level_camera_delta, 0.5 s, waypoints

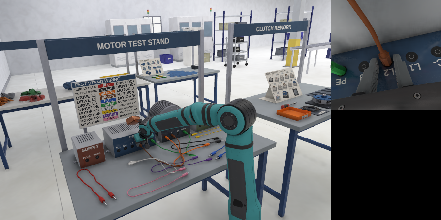R -193 676 1282, -32 78 54, -86 0 -51, 26. Base. Camera 735, -2 33 94, 100 5 0

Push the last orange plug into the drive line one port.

R600460490497540498497 B500500500
